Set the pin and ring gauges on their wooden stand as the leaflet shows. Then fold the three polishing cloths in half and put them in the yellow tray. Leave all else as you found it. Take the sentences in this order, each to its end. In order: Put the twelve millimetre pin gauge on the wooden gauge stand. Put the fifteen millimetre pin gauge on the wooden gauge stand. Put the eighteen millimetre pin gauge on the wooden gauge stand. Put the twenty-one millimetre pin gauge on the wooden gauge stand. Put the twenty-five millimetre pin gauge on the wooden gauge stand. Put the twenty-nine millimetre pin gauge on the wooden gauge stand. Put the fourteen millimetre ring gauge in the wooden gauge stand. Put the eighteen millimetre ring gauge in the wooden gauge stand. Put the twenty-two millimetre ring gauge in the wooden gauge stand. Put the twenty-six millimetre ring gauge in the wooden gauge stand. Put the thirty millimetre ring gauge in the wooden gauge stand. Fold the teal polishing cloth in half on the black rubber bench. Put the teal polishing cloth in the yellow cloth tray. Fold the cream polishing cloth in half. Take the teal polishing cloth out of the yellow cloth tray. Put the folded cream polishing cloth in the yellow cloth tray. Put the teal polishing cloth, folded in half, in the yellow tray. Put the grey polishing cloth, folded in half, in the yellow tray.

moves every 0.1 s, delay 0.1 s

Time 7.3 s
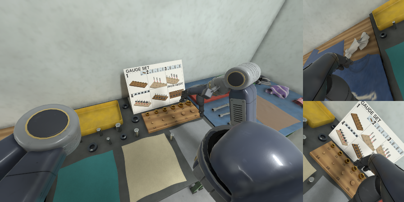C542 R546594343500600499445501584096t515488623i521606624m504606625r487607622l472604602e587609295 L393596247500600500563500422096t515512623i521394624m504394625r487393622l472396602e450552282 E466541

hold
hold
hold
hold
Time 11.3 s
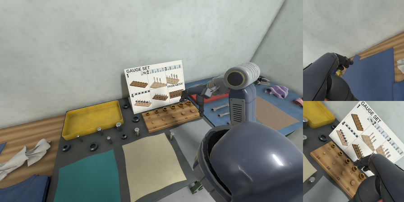C541 R547594345500600500445500584096t515488623i521606624m504606625r487607622l472604602e587609296 L350574246466594507572530437096t515512623i521394624m504394625r487393622l472396602e387600189 E466541

L511531491495505486500e512498472
L511528490497503487500e512498476
L511524491498502488500e512498479
L510519491499502489500e510498483
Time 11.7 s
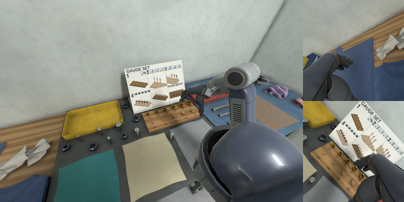C541 R547594345500600500445500584096t515488623i521606624m504606625r487607622l472604602e587609296 L355588242486599502571511431096t515512623i521394624m504394625r487393622l472396602e392599176 E466541

L509515492499502491500e508498487
L507511494499501493500e506498490
L505507496500500496500e505498493
L503504498500500498500
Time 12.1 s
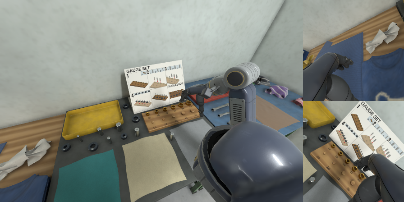C541 R547594345500600500445500584096t515488623i521606624m504606625r487607622l472604602e587609297 L359594239499600500571501429096t515512623i521394624m504394625r487393622l472396602e396599170 E466541

hold
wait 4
L501499499
hold
L501499499
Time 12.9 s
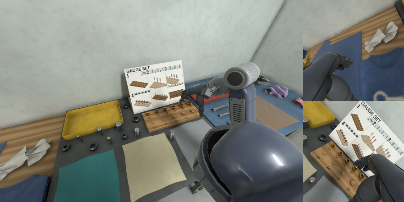C541 R547594345500600500445500584096t515488623i521606624m504606625r487607622l472604602e587609296 L360595239500600500571500429096t515512623i521394624m504394625r487393622l472396602e396598169 E466541

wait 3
Rr500497501
Ri501500500m501500500r500476499l501488505
Ri502500500m502500500r501442481l505457504
Ri502500500r502441455l507438480
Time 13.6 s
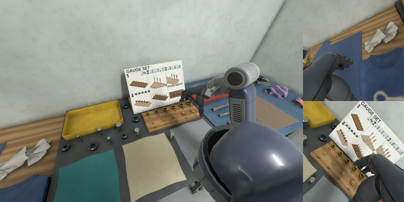C541 R547594345500600500445500584096t515488623i522605624m505606625r487590622l473596606e587609296 L360595239500600500571500429096t515512623i521394624m504394625r487393622l472396602e396598169 E466541

Rr503463450l505451456
Rl503479458
Rr501499489
Rl500501492
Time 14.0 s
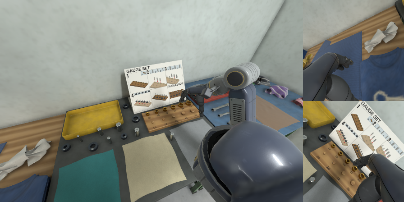C541 R547594345500600500445500584096t515488623i523606624m506606625r490540571l479538565e587609296 L360595239500600500571500429096t515512623i521394624m504394625r487393622l472396602e396598169 E466541

R499500499t500505501i500491501m500494500r500501496l500501496
R493501498t500512501i500485501m500488500e504497498
R486503497t500512501i501486500m500488500e508494495
R480505495t500508500i501496500m500489500e510492496
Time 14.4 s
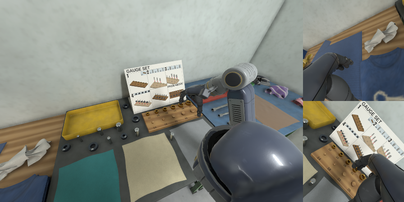C541 R544595344500600500445500584084t515496624i523593626m506598625r490541567l479539560e587609296 L360595239500600500571500429096t515512623i521394624m504394625r487393622l472396602e396598169 E466541

R474506494t500505500i500498500m500495500e504495501
R470506494i500498500m500499500e501495506
R469507494t500511501i499493500m500497500r500500498l500500498e502492508
R469507493t500502500i500499500m501499500r500499500l500499500e500493511 L501500499
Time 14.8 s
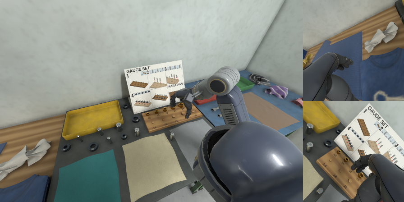C541 R532598343501600500445501584072t515503624i524589625m506591625r490541566l479539560e590606297 L360595239500600500571500429096t515512623i521394624m504394625r487393622l472396602e396598169 E466541

R468507493i500502500e500489514
R468507493r500500501l500500501e499488516
R469507493e495489519
R468507493500499501500e495484521
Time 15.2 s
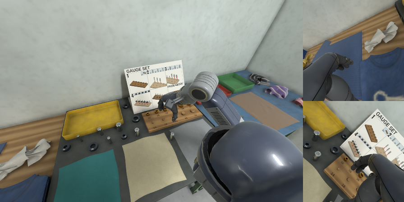C541 R518601340501600500446501584070t515505624i524589625m507590625r490540566l478539560e590601303 L360595239500600500571500429096t515512623i521394624m504394625r487393622l472396602e396599169 E466541

R469507494e492485522
R471506494e486491523
R474505494
R480504495
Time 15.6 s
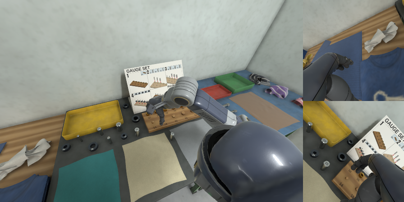C541 R504604338500600500445500583070t515505624i524589625m507590625r490540566l478539560e586595313 L360595239500600500571500429096t515512623i521394624m504394625r487393622l472396602e396598169 E466541

R487503497
R494502498
hold
hold
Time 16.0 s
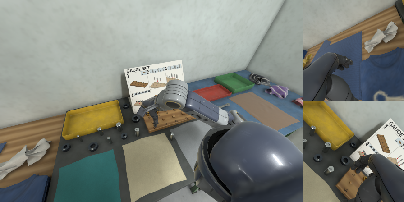C541 R499605337500600500445500583070t515505624i524589625m507590625r490540566l478539560e581594318 L360595239500600500571500429096t515512623i521394624m504394625r487393622l472396602e396598169 E466541

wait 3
R502499499
hold
hold
R494500499500499500500t500502500i500498500m500498500
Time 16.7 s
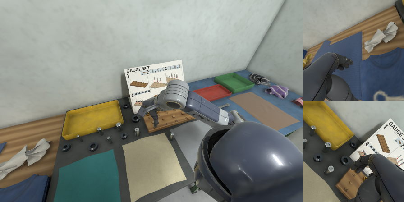C541 R499605337500600500445500583070t515505624i524589625m507590625r490540566l478539560e581594318 L360595239500600500571500429096t515512623i521394624m504394625r487393622l472396602e396598169 E466541

R486501498500497500500t500511500i500490500m500490500
R478503497500495500500t500512500i500488500m500488500
R473504497500495500500t500512500i500488500m500488500
R469504496501494500500t500509499i500496500m499496499r500500499l501500499
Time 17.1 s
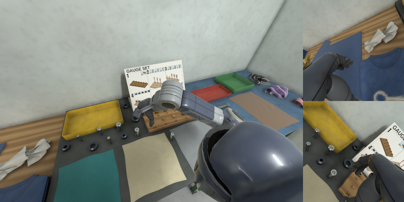C541 R493606337500600500441500581053t515513624i524581625m507581625r490540566l478539560e577594322 L360595239500600500571500429096t515512623i521394624m504394625r487393622l472396602e396598169 E466541

R467504496501493500500t499500500i500498500m500497500r499500500l501500500e474494517
R466505496500493500500t500504499i500496499m500496499r500500499e474493516
R466505496500493501500t501518496i499488498m500488497r500500497l500500498
R466505496500493501500t501505500i500497500m500498500r500500499l500500499
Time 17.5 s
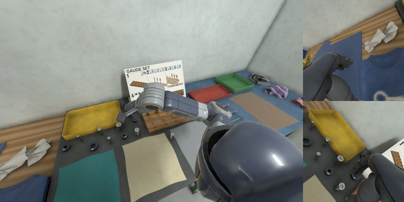C541 R479608335501600500434500575041t515519624i524575625m506575625r490540566l479539559e565592330 L360595239500600500571500429096t515512623i521394624m504394625r487393622l472396602e397599168 E466541

R466504496500493500500t500495501i500503501m500503501r500500501l500500501
R466504496500493500500m500506502
R466504496501494501500l500500501
R468504496501494501500e474496506
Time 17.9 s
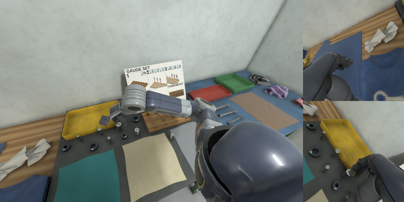C541 R463610334501600500426501567037t515522624i523573625m506573625r490540566l479539559e552591335 L360595239500600500571500429096t515512623i521394624m504394625r487393622l472396602e397599168 E466541

R472504496500494501500e479494505
R478503497500495501500e483497503
R484502498500496501500
R492500499
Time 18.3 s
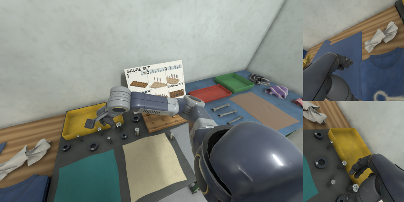C541 R450612333501600500420500561040t515520624i523574625m506574625r490540566l479539560e543589337 L360595239500600500571500429096t515512623i521394624m504394625r487393622l472396602e397598168 E466541

hold
hold
hold
hold
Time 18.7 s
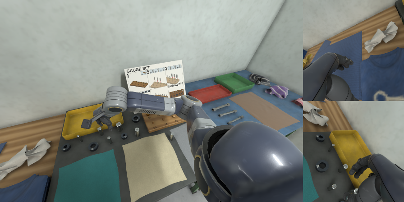C541 R448612333500600500419500559040t515520624i523574625m506574625r490540566l479539560e541588337 L360595239500600500571500429096t515512623i521394624m504394625r487393622l472396602e397598168 E466541

hold
R495501500500499500500t500505500i500495500m500495500
R487502500500498500500
R480504500500496500500
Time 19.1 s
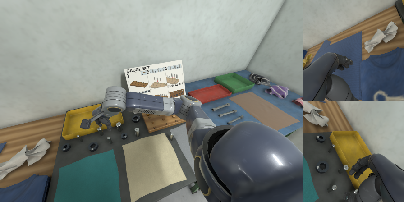C541 R446613333500600500419500558035t515522624i523571625m506572625r490540566l479539560e540589337 L360595239500600500571500429096t515512623i521394624m504394625r487393622l472396602e397598168 E466541

R475505501500495500500t500504499i500498499m500498499
R471505501500494500500t501514497i500493498m500494498r500500498l500500498
R469506501500494500500t500502500i500499500m500499500r499500500l501500500
R468506501500494501500t501508498i500496499m500495499r500500498l500500499e476495498
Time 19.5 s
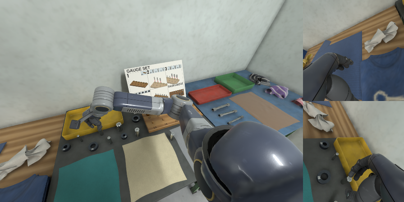C541 R434615334501600500414501552019t516531623i523565624m506566624r490540565l478539559e531588337 L360595239500600500571500429096t515512623i521394624m504394625r487393622l472396602e397598168 E466541

R468506501501494501500t499493502i500503501m500503501r500500501l500500501
R468506501501493501500
R469507501500493501500
R471509501500495500500
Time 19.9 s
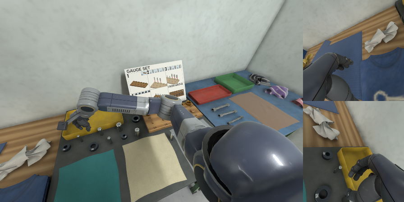C541 R419618335501600500410501543026t515527624i523567625m506568625r490540566l478539559e520586336 L360595239500600500571500429096t515512623i521394624m504394625r487393622l472396602e397599168 E466541

R473513501500496500500
R478517500500497501500
R484520500
R489518501e491503495
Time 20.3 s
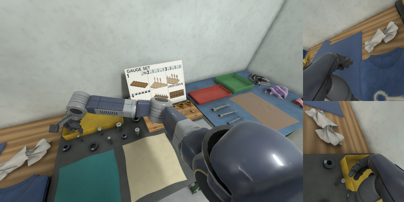C541 R408625335501600500407501537028t515526624i523568625m506569625r490540566l478539560e510587333 L360595239500600500571500429096t515512623i521394624m504394625r487393622l472396602e397599168 E466541

R493513500
R497506500
hold
hold
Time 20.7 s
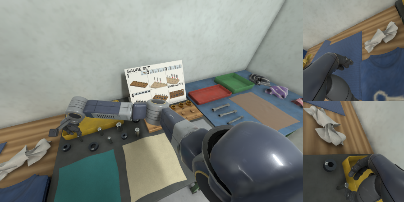C541 R405630336501600500407501538028t515526624i523568625m506569625r490540566l478539560e507588331 L360595239500600500571500429096t515512623i521394624m504394625r487393622l472396602e397598168 E466541

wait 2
R501502499
R501504499
R502506500
R502507500
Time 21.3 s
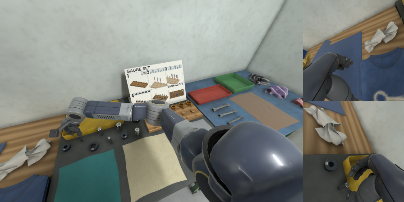C541 R404631335500600500407500538028t515526624i523568625m506569625r490540566l478539560e507588331 L360595239500600500571500429096t515512623i521394624m504394625r487393622l472396602e397598168 E466541

R502509500
R502510500
R501509500
R501508500500500501500
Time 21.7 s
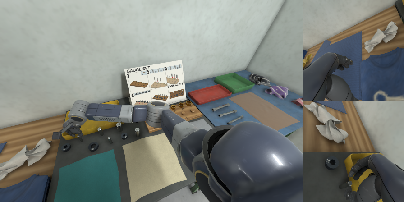C541 R405635336501600500407501538028t515526624i523568625m506569625r490540566l478539560e508590330 L360595239500600500571500429096t515512623i521394624m504394625r487393622l472396602e397598168 E466541

R501507499
R502505499
hold
hold
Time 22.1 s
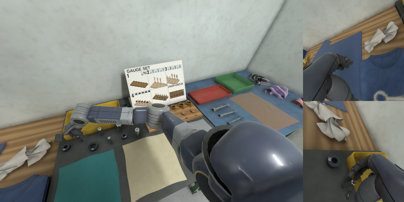C541 R405638336500600500407500538028t515526624i523568625m506569625r490540566l478539560e508592330 L360595239500600500571500429096t515512623i521394624m504394625r487393622l472396602e397598168 E466541

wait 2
Rt500506500i500497500m500497500
Ri500496500m500496500
Rt500506500i500496500m500496500
Rt500505500i500496500m500496500
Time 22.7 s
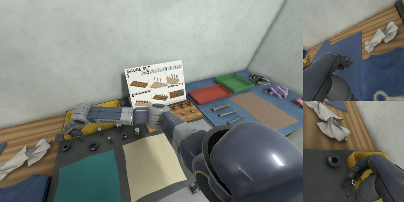C541 R405638336500600500407500538020t515530625i523565625m506566625r490540566l478539560e508592330 L360595239500600500571500429096t515512623i521394624m504394625r487393622l472396602e397598168 E466541

Rt500505500i500496500m500496500
Rt500505500i500496500m500496500
Rt500505500i500495500m500496500
Rt500505500i500495500m500496500
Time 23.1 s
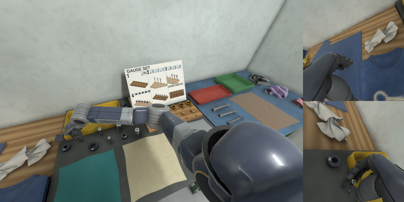C541 R405638336500600500407500538009t515536625i523560625m506561625r490540566l478539560e508592330 L360595239500600500571500429096t515512623i521394624m504394625r487393622l472396602e397598168 E466541

Rt500505500i500495500m500495500
Rt500502499i500499500m500499500
Rt501510496i499497498m500497498r500500499l501500499
Rt502518493i498493497m499494496r500500497l501500497
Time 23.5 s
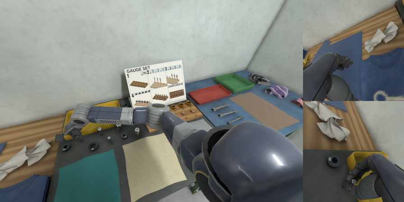C541 R405638336500600500407500538006t515537625i524557626m506559626r490540566l478539559e508592330 L360595239500600500571500429096t515512623i521394624m504394625r487393622l472396602e397598168 E466541

Rt503522491i498490496m499490495
Rt502520492r500500497l501500497
Ri498489496r500500497l501500498
Rl501500498
